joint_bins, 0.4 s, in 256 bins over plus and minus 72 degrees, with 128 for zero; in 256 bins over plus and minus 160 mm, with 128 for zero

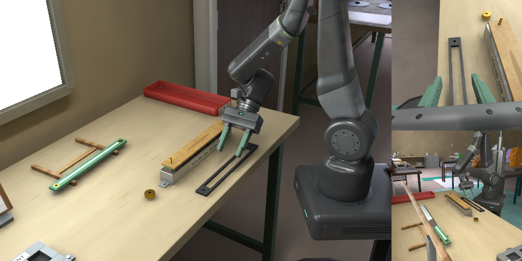R joints 32 24 114 58 58 53, 381 -52 61, 41 59 -69, 83 -56 0, 51. Torso joints 410. Base. Camera 458 975 705, 2 -87 -49, -100 0 -3

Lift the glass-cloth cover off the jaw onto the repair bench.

129 129 109 122 140 143 139 128 128 128 128
